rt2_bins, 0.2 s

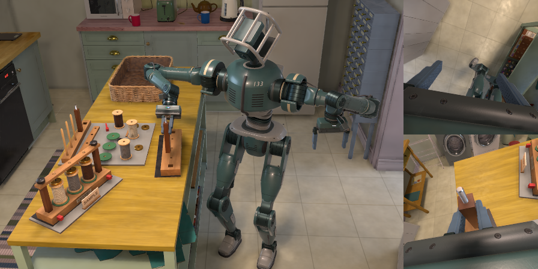R 458 -238 205, 76 30 -57, 37 -93 0, 21. L 289 441 219, 0 1 -100, 48 -87 -1, 110. Base. Camera 1825 693 1179, -75 -41 -52, -47 88 -3

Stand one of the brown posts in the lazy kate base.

0 135 152 115 127 128 145 228 128 128 128 128 128 128 0 128 128 128
